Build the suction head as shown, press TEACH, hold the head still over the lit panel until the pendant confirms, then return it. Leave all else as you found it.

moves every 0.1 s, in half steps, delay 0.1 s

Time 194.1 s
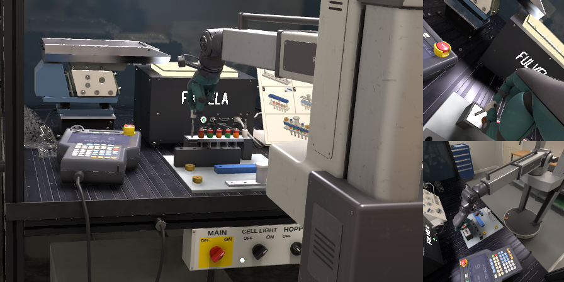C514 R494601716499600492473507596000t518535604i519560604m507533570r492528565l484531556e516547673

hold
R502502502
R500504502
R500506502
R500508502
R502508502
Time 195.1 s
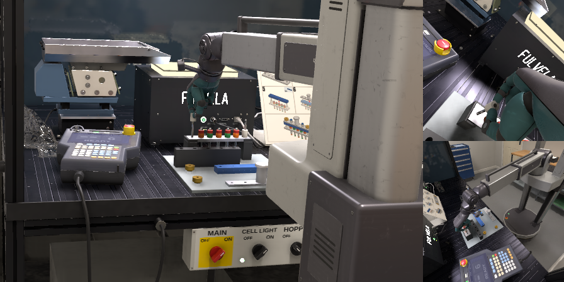C514 R493603717499600492473507596000t518535604i519560604m507533570r492528565l484531556e516549673

hold
hold
R502506500
R502516500
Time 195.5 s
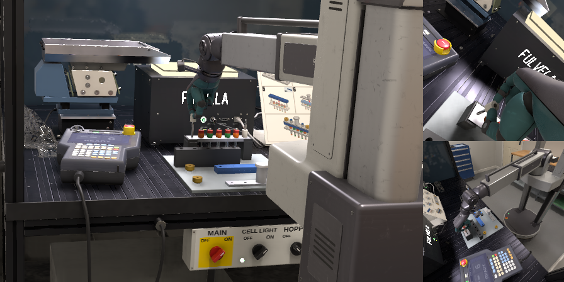C514 R493604717499600492473507596000t518535604i519560604m507533570r492528565l484531556e515549673

R502526500
R502534500
R502536500
R502534500
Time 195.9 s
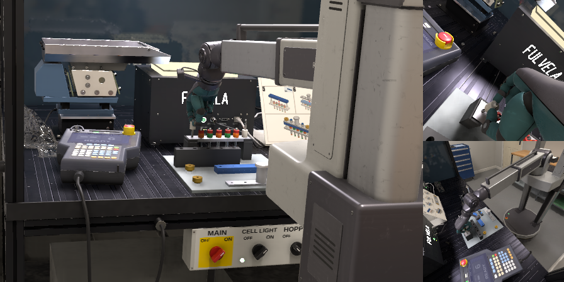C514 R493610717499600492473507596000t518535604i519560604m507533570r492528565l484531556e516554673

R502526500
R502518502t501504498i501495498
Rt500501499i500498499r500500499
Rt500499500i500501500r500500499l500500499
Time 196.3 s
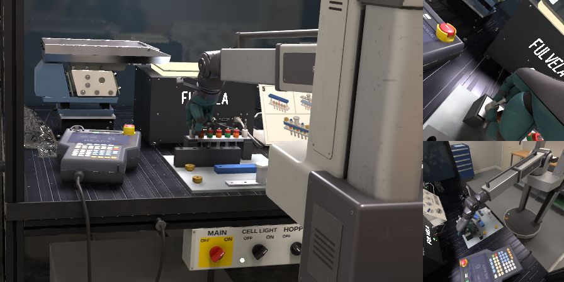C514 R493615717499600492473507596000t518535604i519560604m507533570r492528565l484531556e515559673

R502502500r499500500l499500500
Rt500499500i500501500r499500500l500500501
Rt500499500i500501500r500500501l500500501
Rt500496500i500503500r501500500
Rt499492500i499507501m500500504r500500503l500500502
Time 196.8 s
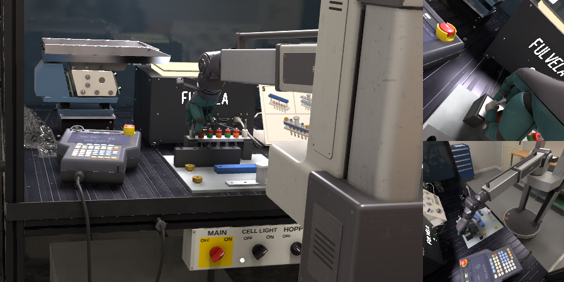C514 R493615717499600492473507596000t518533604i519562604m507533570r491528566l483531556e516559673

Rt499494500m500502509r500500505l500500508
Rt499498500i499503501m500502509r499502509l500500510
Rm500503509r500501504l500501509
Rm500502507r500501503l499501505
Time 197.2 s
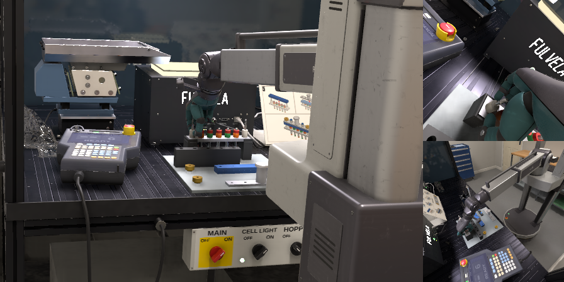C514 R493615717499600492473507596009t517527604i518568605m507534578r492529571l483531562e516559673

Rr500501503l499501504
Rm499501504
Rr500501502
R502496500r500501501l500501502
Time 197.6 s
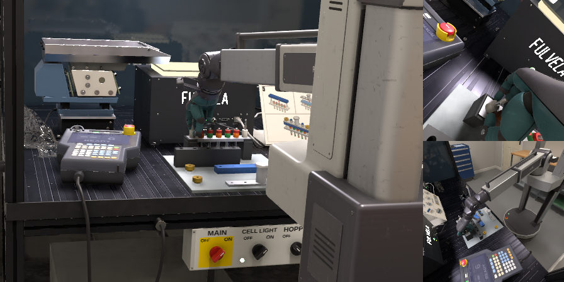C514 R493615717499600492473507596009t517528604i517568606m506536585r492531577l482532568e516559673

R502478500
R502456502
R502436502
R502426500
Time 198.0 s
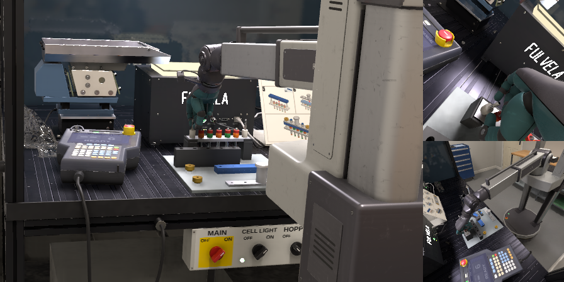C514 R493609717499600492473507596009t517528604i517568606m506536586r492531578l481533570e516555673

R502438500
R502458500
R500478502
hold
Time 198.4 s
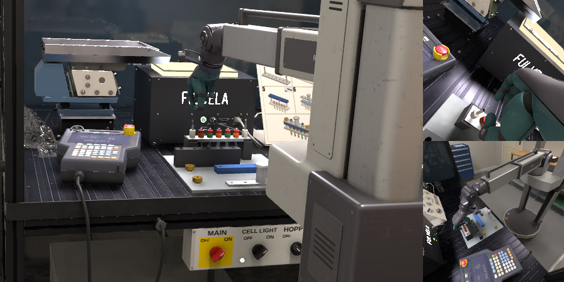C514 R494597717499600492473507596009t517528604i517568606m506536586r492532578l481533570e516544672

hold
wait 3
Rt501497504i500504505m500502504
Rt502488511i498515512m499514520
Rt500475516i503527514m499533533
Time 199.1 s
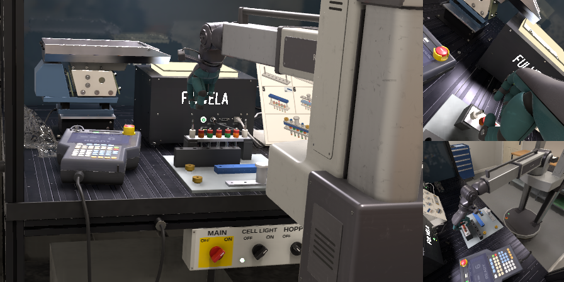C514 R493597717499600492473507596013t518526606i517570609m506537589r492532578l481533570e516544673

Rt498469514i503529508m499552531
Rt499475507i506519502m501555517
Rt499485501i505509499
Ri504503499m501519499
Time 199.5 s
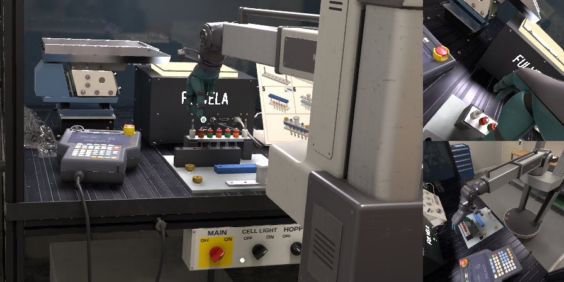C514 R493597717499600492473507596089t517494622i521601620m505594624r492532578l481533570e516544673

Rt498497500m501506499
R506500499t498502500i500499501m501499500l501500501
R518508489t499507500i500495502m500494500
R535516478502498500500t499510500i500492502m500491500
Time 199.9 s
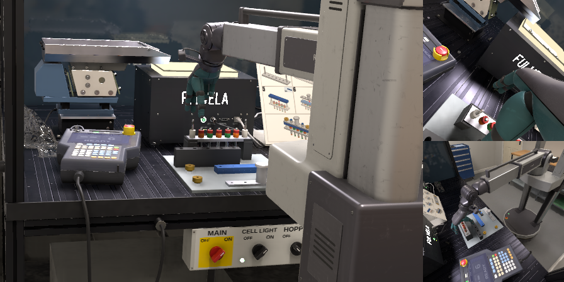C514 R494597716499600492473507596093t515491622i524602620m506603623r492532578l482533570e516544672

R554524466t500511500i500490503m500489500
R566530456504500501500t500511500i500490502m500489500
R572534453504500499500t500511500i500492502m500489500
R575536451504498499500t500510500i500492501m500489500
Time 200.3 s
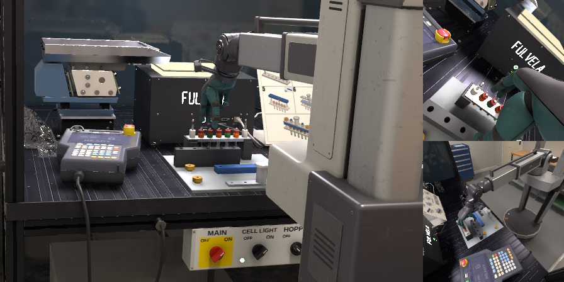C514 R505603708499600495472504596070t515505622i524590623m506590623r492532578l482532570e525548664

R575536451t500508500i500491500m500489500
R575534451502500498500t500506500i500490500m500495500
R570532455504500499500t500505500i500498500m500495500
R565532460t500504500i500498500m500498500
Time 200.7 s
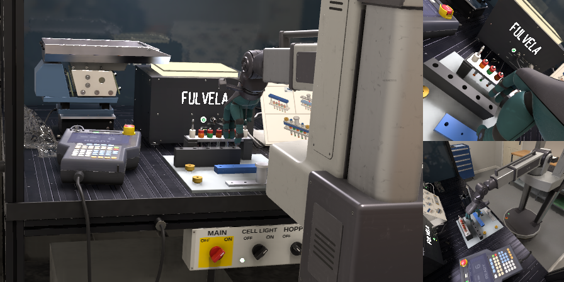C514 R521610698500600498472502596050t515515622i524579623m506579623r492532578l482532570e539555652

R547528470502498500500t500497500i500499500m500497500
R527522485t500501499i499494500m500496499r500499497l501499498
R511514494t500499500i500500499m500500499r500499500l500500501
Ri500499500m500501500l500500501
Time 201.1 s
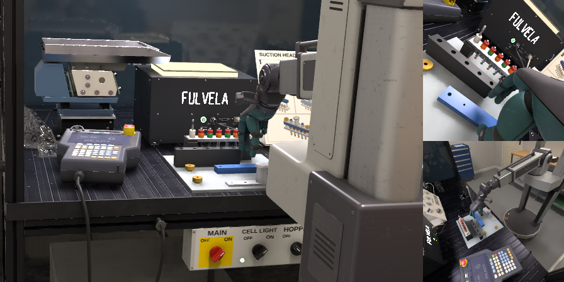C514 R529615692499600500471500596045t515516622i523577623m506575623r492531577l482532569e548560644

Rt499502500r500500501
hold
R500504502t500502500
R502520502
R503538505
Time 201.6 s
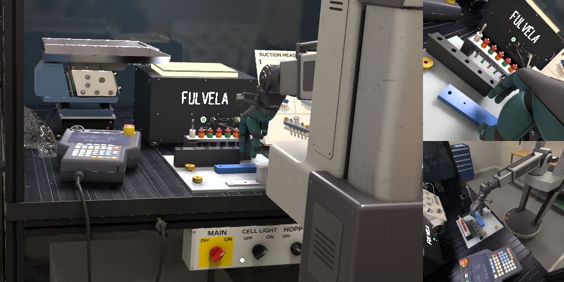C514 R530616692500600500471500596044t515518622i524577623m506577623r492531578l482532570e549561644

R503544505
R502540502
R500532500
R500520502
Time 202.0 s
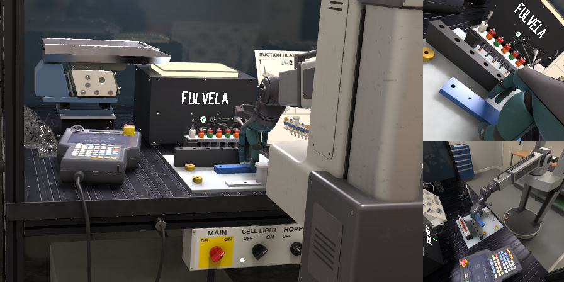C514 R530624693500600499471500596044t515518622i524577623m506577623r492531578l482532570e549568645

R502510502
R502504500
hold
Rt500501500i500497500m500498500
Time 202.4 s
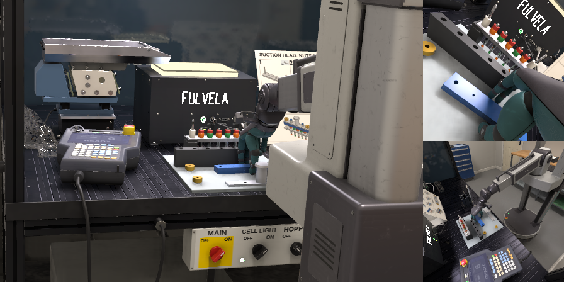C514 R530627693500600500471500596044t515518622i524577623m506577623r492531578l482532570e549570645

Rt500505500i500494500m500495500
Ri500493500m500495500
Rt500505500i500493500m500495500
Rt500504500i500493500m500495500
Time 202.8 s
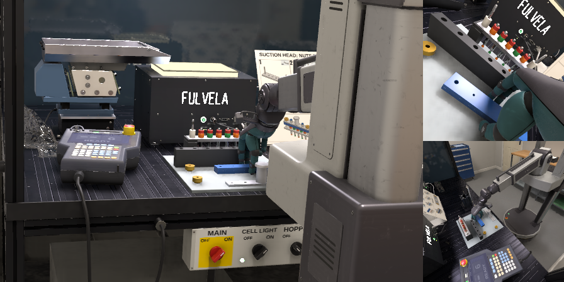C514 R530627693500600500471500596035t515522622i524571623m506573623r492531578l482532570e549570645

Rt500504500i500498500m500495500
Rt500505500m500495500
Rt500505500m500495500
Rt500503500m500500499
Rt500508497i499490498m500495498r500500498l501500499
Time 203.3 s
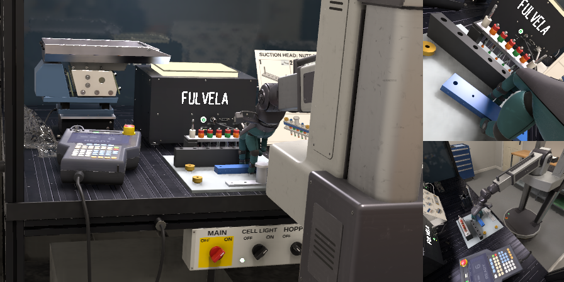C514 R530627693500600500471500596028t515526623i524569624m506568624r492531578l482532570e549570645

Rt501516494i499486497m500491496r500499496l501499497
Rt502522492i498484497m499487496l502499496
Ri498487497m499489496r500499496l502499496
Rr500499496l502500496
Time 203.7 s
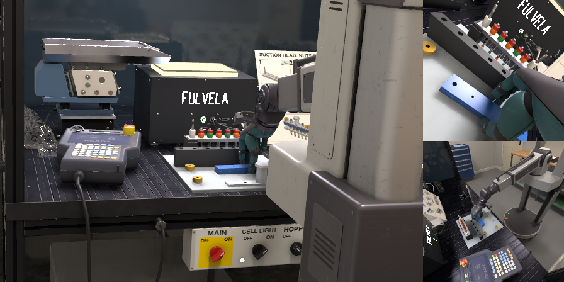C514 R530627693500600500471500596025t515526622i524565623m506566622r492530575l483531567e549570645

Rm500491496r500499496l501499496
Rr500499496l501499496
Rm500491497r500499496l501499496
R502496502r500499496
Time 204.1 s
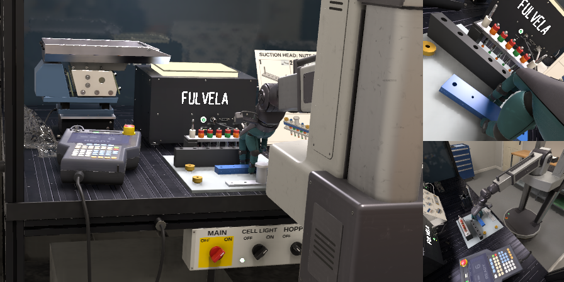C514 R530627693500600500471500596025t515526622i523565623m506566622r492529571l484530562e549570645

R500476502r500499496l500500498
R497454506r500499496
R488432518500502498500
R479420537r500500497l500501499
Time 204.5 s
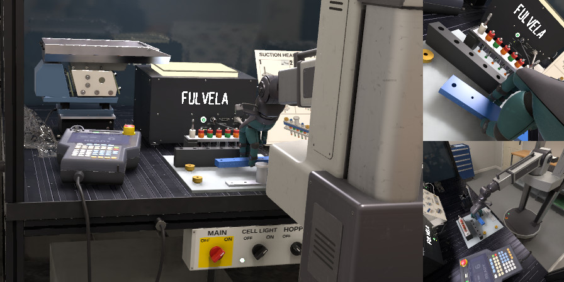C514 R529620693500600500471500596025t514526622i523565623m506566623r492528567l483530559e548566645

R465426554500502500500
R456438567500504500500
R451448574t504523492r500501498l500501499
R453450576502504500500
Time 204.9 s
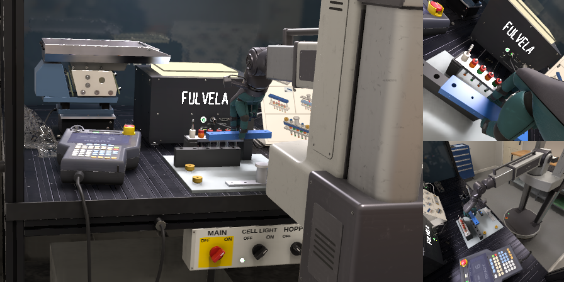C514 R521606705501600499473501596025t514526622i523565623m506566623r492528566l483531557e541554655

R453454574
R456458567502502500500r499500498
R470478547500502500500
R484496528
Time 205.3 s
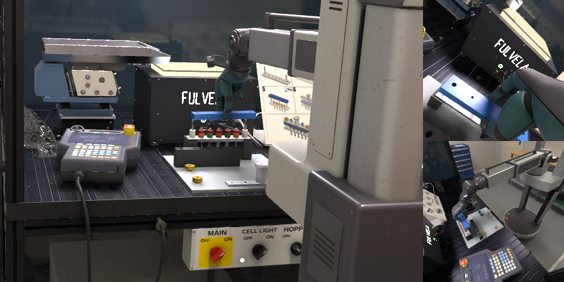C514 R512597720501600500475500597025t515526622i523565623m506566623r492529564l483531556e532546670

R494506511
hold
hold
R502498500
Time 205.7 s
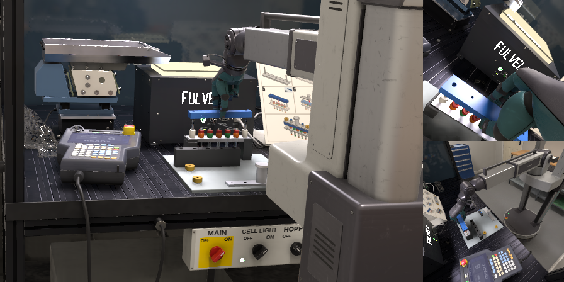C514 R510598722501600500475501597025t515526622i523565623m506566623r492529564l483531556e529546673

hold
R500500502
R500504502502502502500
R500506500
R502508500500500500500
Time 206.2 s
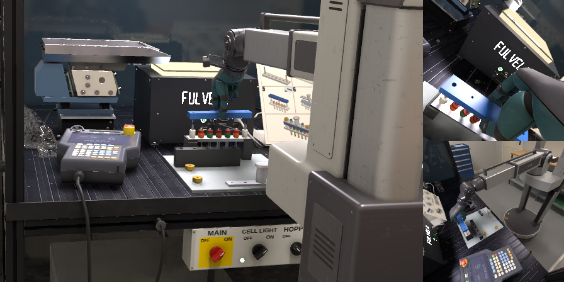C514 R510599722500600500476500597025t515526622i523565623m506566623r492529564l483531556e529546673

R502508500
R502508500
R500508500
R500510502
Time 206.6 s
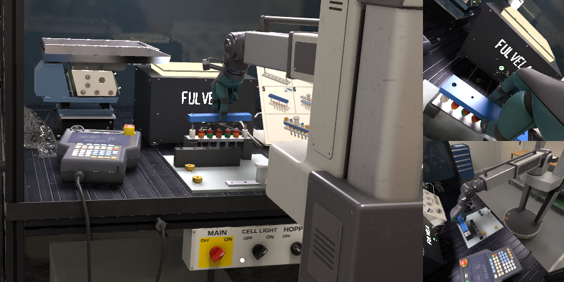C514 R510600722500600500476500597025t515526622i523565623m506566623r492529564l483531556e529548673

R502510502
R502510500
R502508500
R502508500
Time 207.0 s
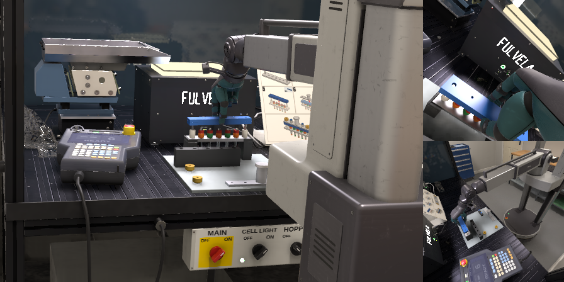C514 R510603722500600500476500597025t515525622i523565623m506566623r492529564l483531556e529550673

R502508500
R500510500
R500510502
R500508502
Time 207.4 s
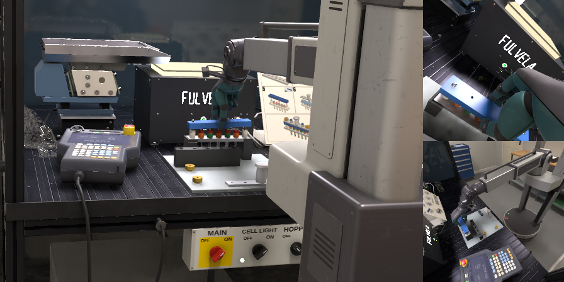C514 R510605722500600500476500597025t515526622i523565623m506566623r492529564l483531556e529552673

R502508500
R502508500
hold
hold
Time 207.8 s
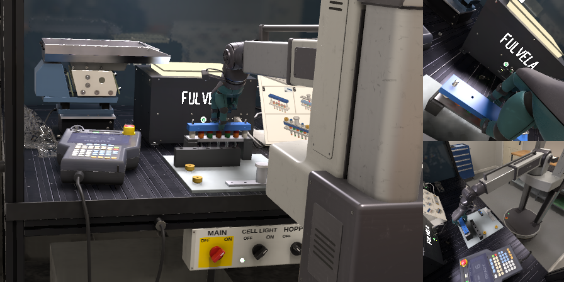C514 R510607722500600500476500597025t515526622i523565623m506566623r492529564l483531556e529553673

R502500500
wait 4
R502500500
hold
hold
Rt502512497i500494499m499496499r500500499
Rt499500500i500501500m500501500r500500501
Rt500499500r499500500
Rr500500499
Rt500499500i500501500m500501500r500500499
Rr500500501l500500501
Rt500496500i500507500m500505500
Rt500493500i500511500m500508500r500500505l500500506
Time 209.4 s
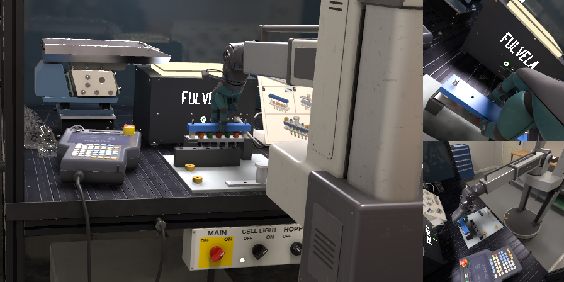C514 R510607722500600500476500597030t515523622i524567624m506568623r492528565l482531557e529554673

Ri500510500m500508500r500502509l500500509
Rt500497500i500506499l501499508
Rt500500499i500502499r500502506l500501507
Ri500499499l500502504
